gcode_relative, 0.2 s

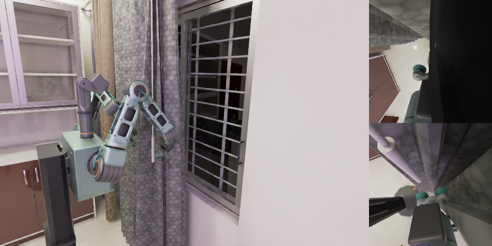R 436 -74 1217, 21 67 -71, 98 -18 11, 40. L 333 94 1256, 28 -5 -96, -44 -90 -8, 40. Camera -186 -1091 1697, 60 77 -23, 79 -61 2

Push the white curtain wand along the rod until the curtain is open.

T1 G91 G1 X-8.4 Y-38.4 Z3.3 A-1.0 B3.7 C-7.0 S40.0
T2 G91 G1 X4.2 Y-39.1 Z-6.5 A-1.1 B-3.3 C0.5 S40.0
